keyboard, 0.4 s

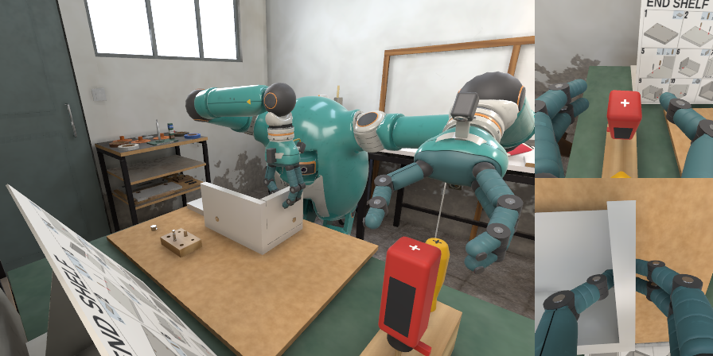R 31 271 632, 2 100 -3, 75 -4 -66, 12, tips 0 -14 145, 12 14 146, -12 14 146. L 152 148 254, -62 50 -60, -69 0 72, 80, tips 0 49 146, 12 -48 147, -12 -48 147. Base. Camera 391, -1 32 95, 100 3 0

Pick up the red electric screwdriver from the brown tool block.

R> x11 L> a2 f34 x23 thumb 0 -13 0 index 0 10 1 middle 0 11 1
